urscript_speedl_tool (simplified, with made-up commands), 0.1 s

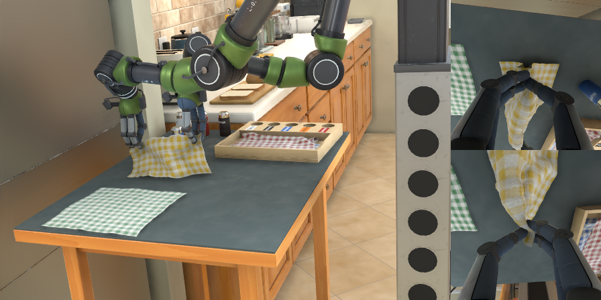R -121 427 1530, 0 100 0, 39 0 92, 0, tips 0 -5 142, 12 6 145, -12 8 145. L -289 444 1593, -1 100 0, 36 0 93, 0, tips 0 4 142, 12 -2 144, -12 -6 145. Base. Camera 525, -3 29 96, 100 9 0

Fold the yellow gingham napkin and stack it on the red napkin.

right: speedl(in_tool([-0.012, 0.001, 0.004, 0.00, 0.00, -0.09]), a=5)
right: rq_move(255)
right: set_thumb([0.000, 0.000, 0.000])
right: set_index([0.000, 0.000, 0.000])
right: set_middle([0.000, 0.000, 0.000])
left: speedl(in_tool([0.005, 0.002, -0.051, 0.00, 0.00, 0.00]), a=5)
left: rq_move(255)
left: set_thumb([0.000, 0.000, 0.000])
left: set_index([0.000, 0.000, 0.000])
left: set_middle([0.000, 0.000, 0.000])
set_base([0.000, 0.000, 0.00])
